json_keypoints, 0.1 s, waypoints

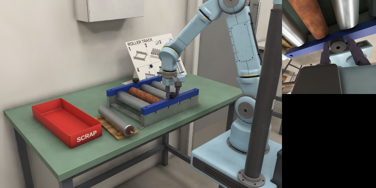R 408 115 109, 1 -1 -100, -16 -99 1, 44. Base. Camera -399 951 589, 71 -59 -38, -64 -77 -1
{"arm": {"points": [407.2, 116.5, 228.5, 413.2, 146.5, 108.2, 403.2, 83.3, 108.9]}, "base": [0.0, 0.0, 0.000]}

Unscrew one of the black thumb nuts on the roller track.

{"arm": {"points": [422.7, 106.0, 229.5, 451.4, 120.1, 109.5, 395.1, 89.7, 109.5]}, "base": [0.0, -0.1, 0.000]}
